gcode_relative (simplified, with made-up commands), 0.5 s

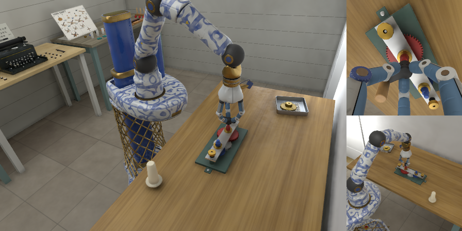R 524 73 950, -1 0 -100, 78 -62 -1, 17, tips 0 -15 145, 14 9 145, -15 9 145. Base. Camera 1027 -524 1504, -68 46 -57, 60 79 -8

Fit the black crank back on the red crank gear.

G91 G1 X0.5 Y-0.5 Z-8.1 A-0.4 B-0.2 C0.0 S13.1
